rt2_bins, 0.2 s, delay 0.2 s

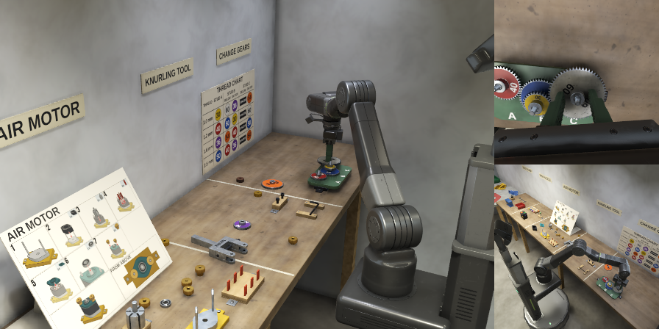R 436 -564 70, 0 0 -100, 22 -98 0, 36. Base. Camera -173 1366 836, 42 -83 -37, -89 -45 1

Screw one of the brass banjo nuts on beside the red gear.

0 130 144 146 128 128 128 171 128 128 128
